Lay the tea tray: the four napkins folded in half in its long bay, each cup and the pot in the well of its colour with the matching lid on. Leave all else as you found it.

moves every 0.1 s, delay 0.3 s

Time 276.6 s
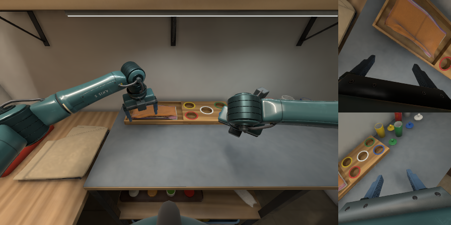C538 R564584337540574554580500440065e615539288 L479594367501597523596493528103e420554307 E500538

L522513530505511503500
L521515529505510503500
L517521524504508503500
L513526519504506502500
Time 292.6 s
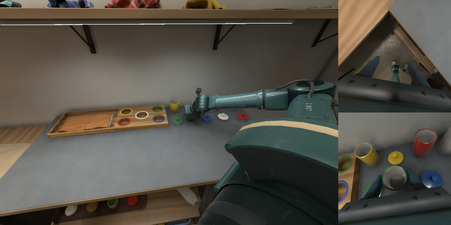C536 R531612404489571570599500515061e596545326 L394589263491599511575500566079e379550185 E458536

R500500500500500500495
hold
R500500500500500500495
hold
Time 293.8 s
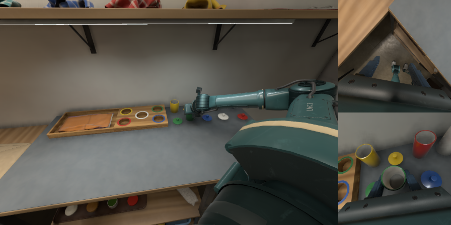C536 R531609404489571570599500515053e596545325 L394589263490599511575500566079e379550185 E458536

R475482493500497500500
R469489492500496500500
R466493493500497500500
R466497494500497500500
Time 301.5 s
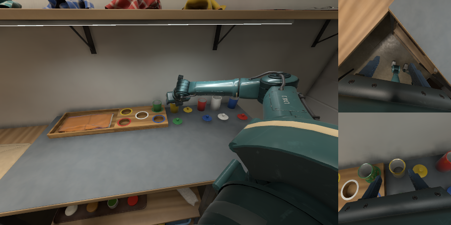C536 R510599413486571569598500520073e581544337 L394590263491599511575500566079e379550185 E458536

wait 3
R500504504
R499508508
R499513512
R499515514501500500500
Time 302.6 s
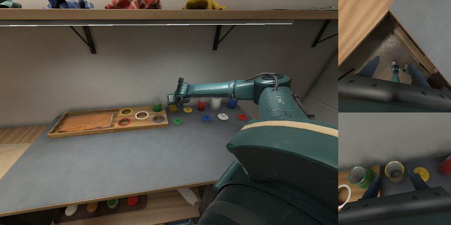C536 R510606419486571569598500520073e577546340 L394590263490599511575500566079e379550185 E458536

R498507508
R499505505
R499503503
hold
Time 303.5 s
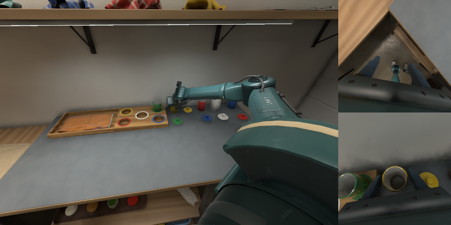C536 R509612425486571569598500520073e572548342 L394590263491599511575500566079e379550185 E458536

hold
R500500500500500500495
hold
R500500500500500500495
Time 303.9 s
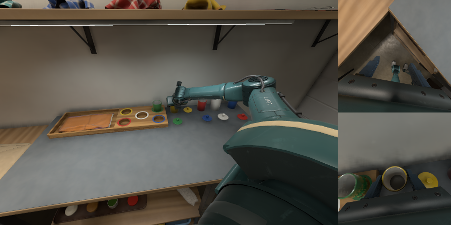C536 R509612425486571569598500519064e572548342 L394590263491599511575500566079e379550185 E458536

hold
R500500500500500500495
hold
R500500500500500500495
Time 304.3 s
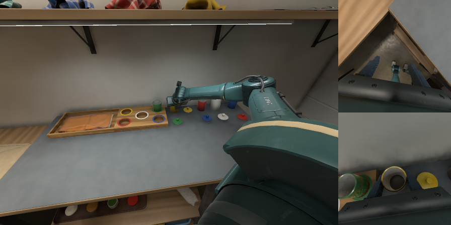C536 R509612425486571569598500519054e572548342 L394590263490599511575500566079e379550185 E458536

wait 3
R500491499
R500482497e506491498
R500473490
R500470481500499500500
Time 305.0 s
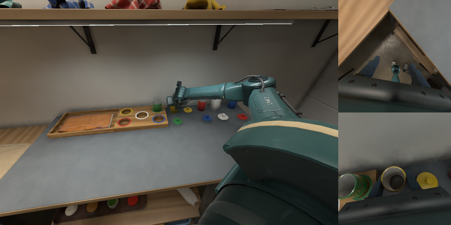C536 R509611425487571569598500519053e572548342 L394590262491599511575500566079e379550185 E458536

R499476471500498500500
R497485464500498500500
R491491462500497500500
R484494464500495500500
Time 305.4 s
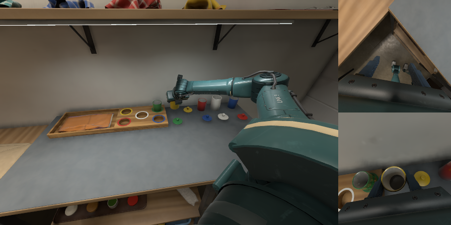C536 R509599417485571569598500521053e579544339 L394590263491599511575500566079e379550185 E458536

R474497471500494500500
R465500478500494500500
R460501483500494500500e477497513
R459500487500494500500e474497514
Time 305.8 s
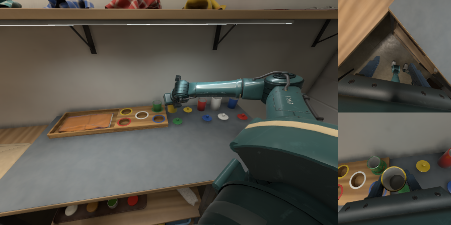C536 R502596401481570568596500527053e582544337 L394589263490599511575500566079e379550185 E458536

R459499489500494501500e472498513
R459500491499494500500e470500511
R458500492500494500500e468500511
R458500493500494500500e467499509
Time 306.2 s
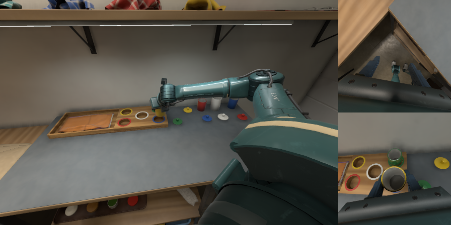C536 R484597395475570566593500536053e570543343 L394590263491599511575500566079e379550185 E458536

R458500494500494500500e467500508
R459500495500494501500e468499505
R465501496500495501500
R473500498500496500500
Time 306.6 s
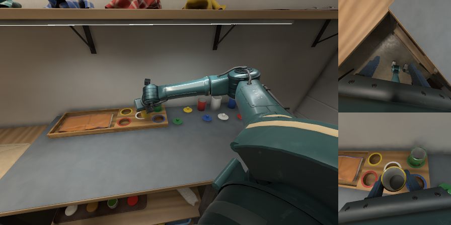C536 R465597392469571563590500544053e556543347 L394590263490599511575500566079e379550185 E458536

R480500499500497500500
R486500499500498500500
R493500499
hold
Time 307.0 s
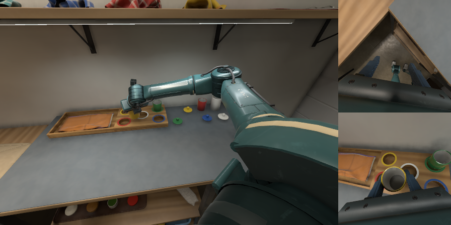C536 R453597391465571561587500550053e547542348 L394589263490599511575500566079e379550185 E458536

hold
R496500506
R491500512
R486500518
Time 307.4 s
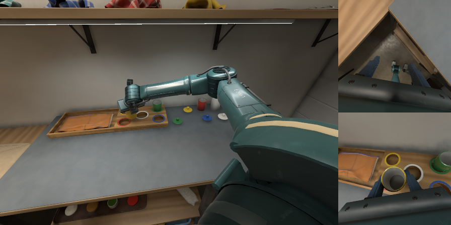C536 R451597391464571561586500551053e544543348 L394589263490599511575500566079e379550185 E458536

R483500523
R482500525
R482501526
R481502526
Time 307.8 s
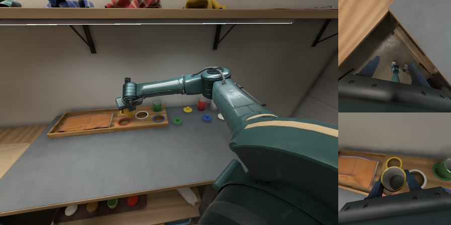C536 R445597398464571561586500551053e537544348 L394589263490599511575500566079e379550185 E458536

R482503524
R486506518
R490509513
R495509507
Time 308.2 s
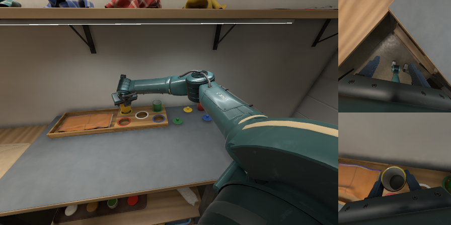C536 R437598410464571561586500550053e524546346 L394589263490599511575500566079e379550185 E458536

R499509502
hold
hold
hold
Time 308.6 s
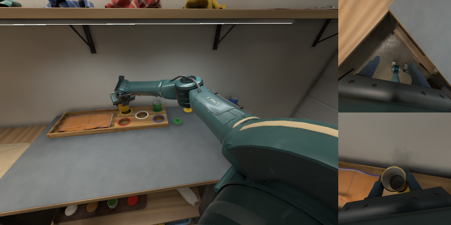C536 R434602413464571561586500550053e519549345 L394589263490599511575500566079e379550185 E458536

R500502500
R500504500
R500505500
R500504500
R500504499
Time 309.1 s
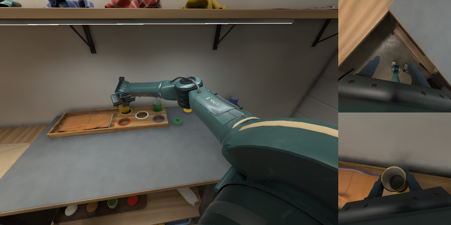C536 R434603413464571561586500550053e519550345 L394589263490599511575500566079e379550185 E458536

R500504499
R500503500
hold
hold
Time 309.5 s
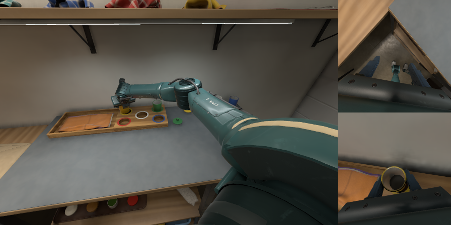C536 R434605413464571561586500550053e519551344 L394589263490599511575500566079e379550185 E458536

R500500500
R501497500
R502496500
R504497500e503494502
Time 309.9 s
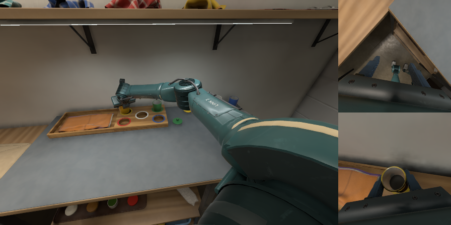C536 R434605413464571561586500550053e519551344 L394589263490599511575500566079e379550185 E458536

R504499500
R504499500
hold
hold
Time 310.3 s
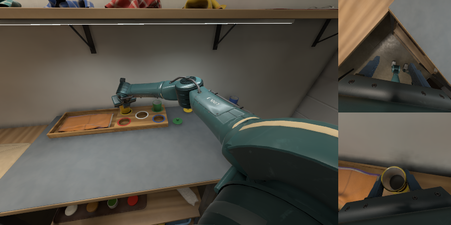C536 R435604413464571561586500550053e520549345 L394589263491599511575500566079e379550185 E458536

hold
R500501500
R500502500
R500503500
R500503500
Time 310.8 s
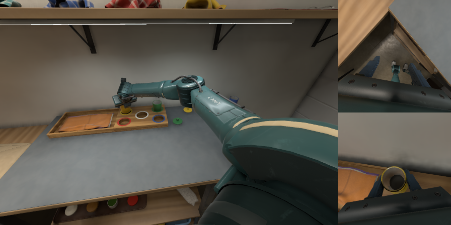C536 R436604413464571561586500550053e521549345 L394589263491599511575500566079e379550185 E458536

R500503500
R500503500
hold
hold
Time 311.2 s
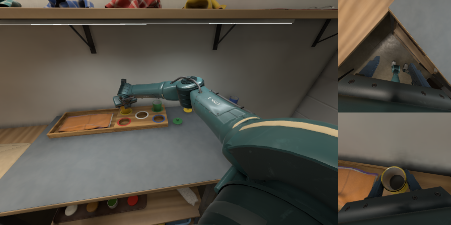C536 R436605413464571561586500550053e520550345 L394589263491599511575500566079e379550185 E458536

hold
R500502499
R500504500
R500505500
R500505500
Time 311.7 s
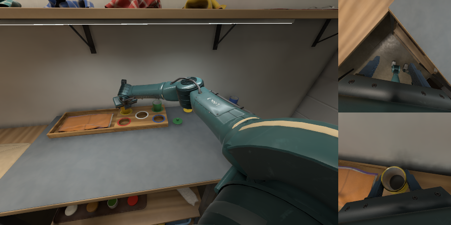C536 R436606413464571561586500550053e520550345 L394589263491599511575500566079e379550185 E458536

R500505500
R500505500
R500505500
R500504500
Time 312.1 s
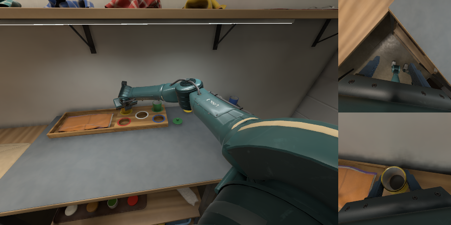C536 R436608413464571561586500550053e520551345 L394589263491599511575500566079e379550185 E458536

hold
hold
R500503500500500500517
hold
hold
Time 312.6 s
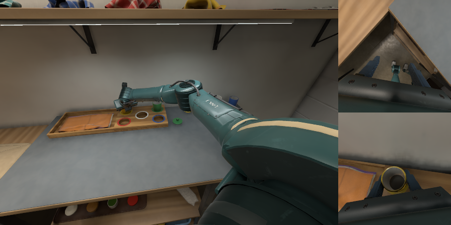C536 R436610414464570561586500550053e519552345 L394589263490599511575500566079e379550185 E458536

hold
hold
hold
R504493493
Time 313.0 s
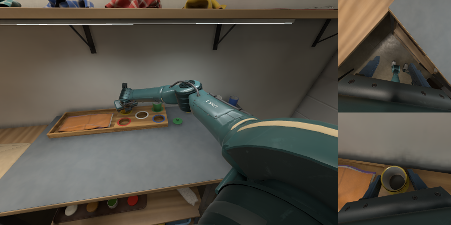C536 R436611413464570561586500550070e519553344 L394589263491599511575500566079e379550185 E458536

R508484486
R512474481
R515469477
R523471478
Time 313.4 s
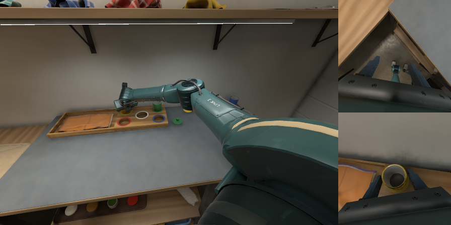C536 R437608411464570561586500550070e521552345 L394589263491599511575500566079e379550185 E458536

R532478483500502499500
R540487491500504499500
R545493496499505500503
R549496500499505500500e543495496
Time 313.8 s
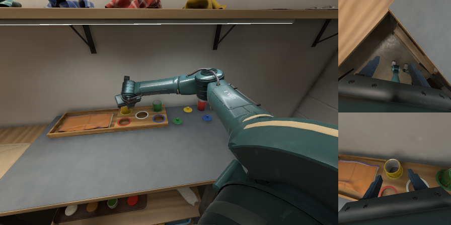C536 R448595401465570562587500549070e539543348 L394589263491599511575500566079e379550185 E458536

R549497502500506500500e540495494
R549498503500506500500
R548499503500506500500
R549498504500507500500
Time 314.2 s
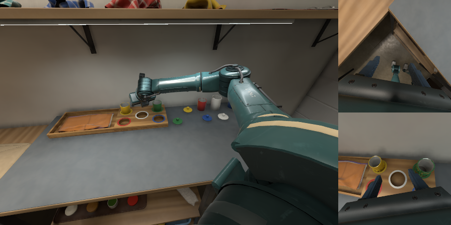C536 R469593400470570564591500542073e557541347 L394589263491599511575500566079e379550185 E458536

R549499504499507499500
R548499505499506499500
R547499506500506500500
R548500506500506500500
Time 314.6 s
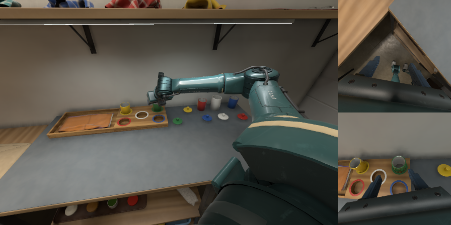C536 R487592402475570567594500534073e570542343 L394589263491599511575500566079e379550185 E458536

R548500506500505500500
R548500507500505500500
R548501508500505499500
R548501509500505499500
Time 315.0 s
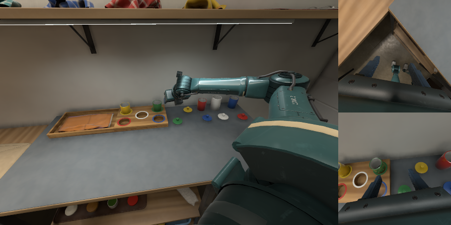C536 R511592405482570569597500525073e588543333 L394589263491599511575500566079e379550185 E458536

R547501509500506500500
R547502510500505500500
R547503511500505500500
R547503511500505500500e512503484
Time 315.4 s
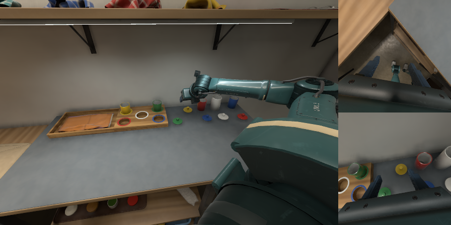C536 R533592408488570570598500517073e598544324 L394589263491599511575500566079e379550185 E458536

R546502511500505500500e510505484
R546503512500505500500
R544504512500504500500
R539504511500504500500
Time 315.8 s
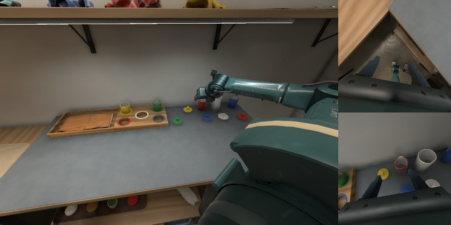C536 R554593413493570571600500510073e604545316 L394589262491599511575500566079e379550185 E458536

R530502509500503500500
R522502507500502500500
R515501505500502500500
R507500503
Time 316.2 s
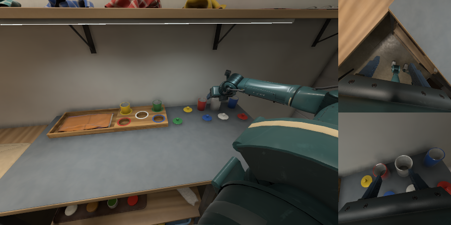C536 R571594418497571571600500504073e607545313 L394589263491599511575500566079e379550185 E458536

R502500501
hold
hold
R500504503
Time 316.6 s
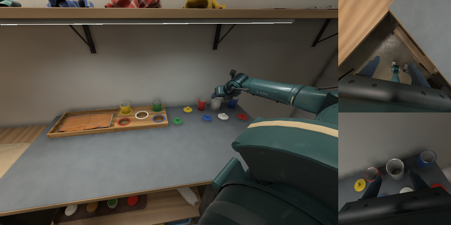C536 R575595420498571571600500502073e607545313 L394589263491599511575500566079e379550185 E458536

R501509507
R502514511
R502517514
R501517516
R500517516
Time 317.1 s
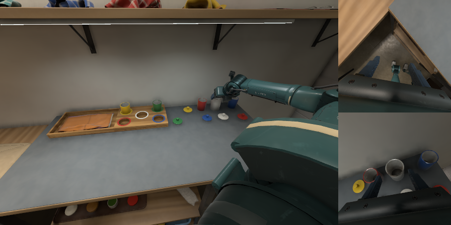C536 R575598423498571571600500502073e605545315 L394589263490599511575500566079e379550185 E458536

R500514514500500499500
R500511511
R500507508
R500505505
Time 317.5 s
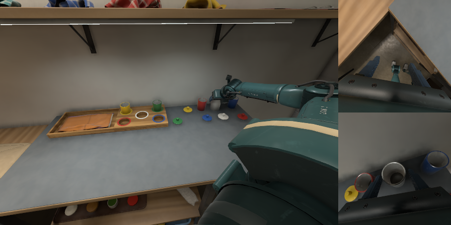C536 R575606430499571571600500502073e599545322 L394589263490599511575500566079e379550185 E458536

R500503503
hold
hold
hold
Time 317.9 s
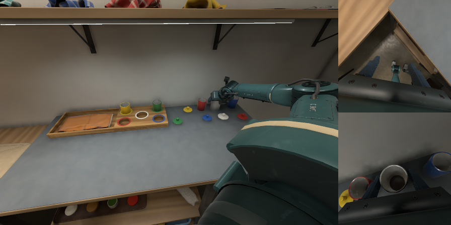C536 R575608432499571571600499502073e597545325 L394589263490599511575500566079e379550185 E458536

R500500500500500500495
hold
R500500500500500500495
hold
R500500500500500500495
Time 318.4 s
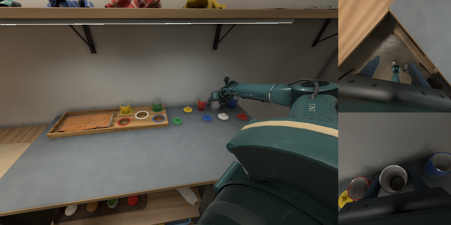C536 R575608432499571571600499502067e597545325 L394589263490599511575500566079e379550185 E458536

hold
R500500500500500500495
hold
R500500500500500500495
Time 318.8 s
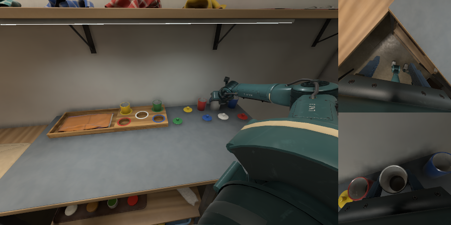C536 R575608432499571571600499502058e597545325 L394589263491599511575500566079e379550185 E458536

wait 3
R500490499
R500480497
R501472488
R501470478500499501500
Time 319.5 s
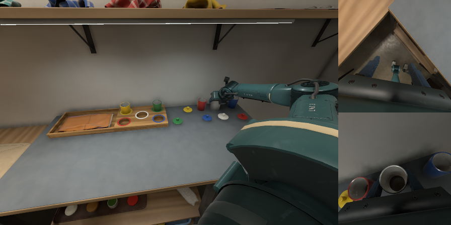C536 R575607432499571571600499502058e597545324 L394589262490599511575500566079e379550185 E458536

R500476468e522504470
R496486462500498500500e522507467
R485493464500496500500
R475496468500496500500
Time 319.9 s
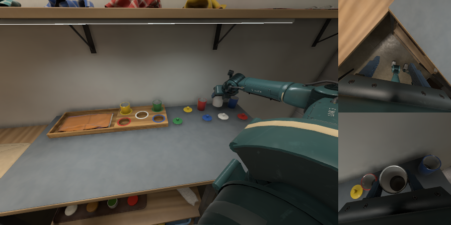C536 R576595423498571571600500503058e605545315 L394589263491599511575500566079e379550185 E458536

R466498476500496500500
R459499483500496500500
R456500487499497500500
R456500489500497500500
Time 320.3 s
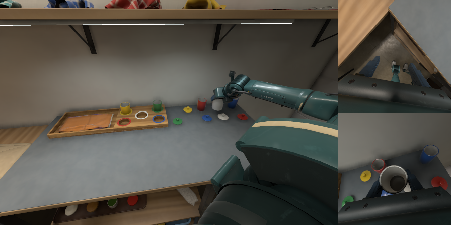C536 R566593409494570571600499509058e610546307 L394589263491599511575500566079e379550185 E458536

R456499489500497500500
R456499490500497500500
R456499491500497501500
R456500492500497501500
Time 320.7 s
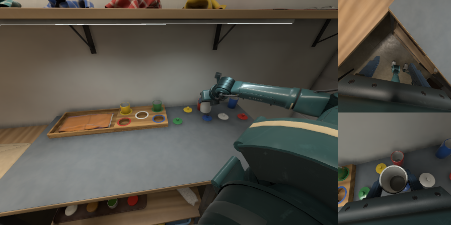C536 R546593404491571570599499513058e606545314 L394589263490599511575500566079e379550185 E458536

R456500492500497500500
R456499493500497500500
R455499494500497500500
R455500494500497500500
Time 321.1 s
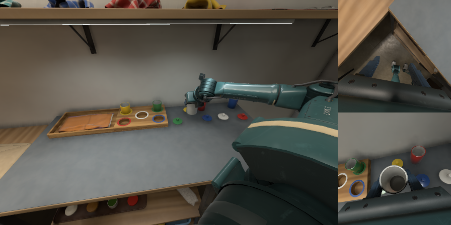C536 R527593400488571570598500518058e598544324 L394589263490599511575500566079e379550185 E458536

R456500494500497500500e470494523 Le500500501
R456500495500497500500
R456499496501497500500
R455501495500497500500
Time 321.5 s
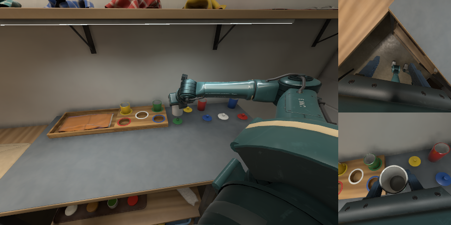C536 R509593397485571569598500522058e589544332 L394589263490599511575500566079e379550185 E458536

R456500495500497500500
R456500496500497501500
R456501497500497501500e461497512
R456502500500497500500e461497510
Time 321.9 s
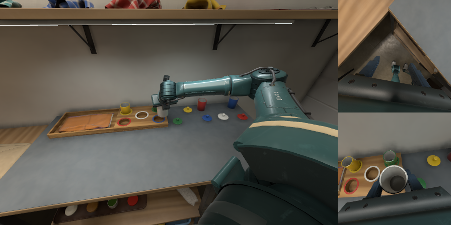C536 R490593395482571568597500526058e574542341 L394589263490599511575500566079e379550185 E458536

R461502512501497500500e463498507
R468504523 Le500500500
R476505525500499500500
R485508520500499500500
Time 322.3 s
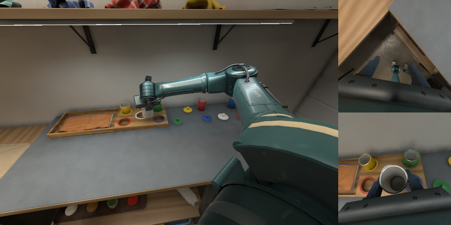C536 R468594397479571567595500530058e553540347 L394589262490599511575500566079e379550185 E458536

R493510511
R499511504
R501507501
hold
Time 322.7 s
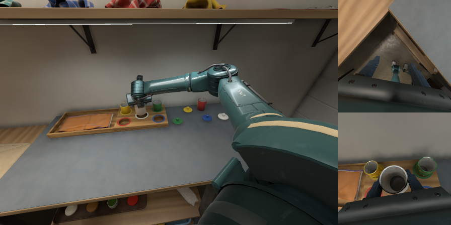C536 R460598405478571567595500531058e544542348 L394589263491599511575500566079e379550185 E458536

hold
R502501500
R502503501
R502505501
R501505500
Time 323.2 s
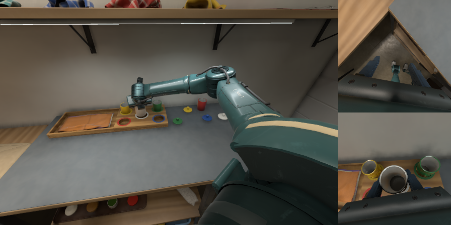C536 R461600405478571567595500532058e544543348 L394589263491599511575500566079e379550185 E458536

R500504499
R500504500
hold
hold
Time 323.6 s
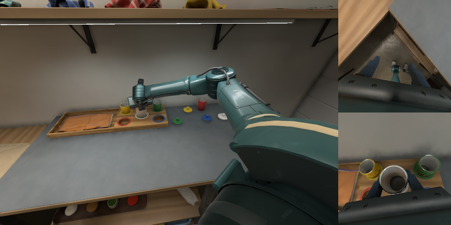C536 R461602406478571567595500532058e544544348 L394589263491599511575500566079e379550185 E458536

hold
R500502499
R500504499
R499505500
